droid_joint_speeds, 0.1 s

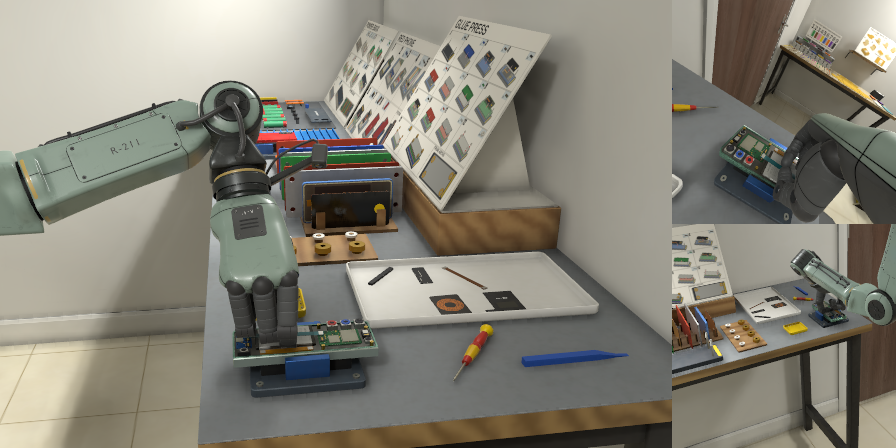R joints 7 7 97 -38 -105 98, 503 -180 34, 12 -3 -99, -38 -92 -1, 0, tips 22 46 128, 25 65 129, 8 52 86, -13 48 76. Torso joints 746. Base. Camera 200 -787 425, 49 80 -35, 85 -52 0

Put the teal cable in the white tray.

[-0.01, 0.01, 0.02, -0.01, -0.03, -0.01, 1.00, 0.000, 0.000, 0.000, 0.000, 0.000, 0.000, 0.000, 0.000, 0.000, 0.000, 0.000, 0.000, 0.001, 0.000, 0.000, 0.00]
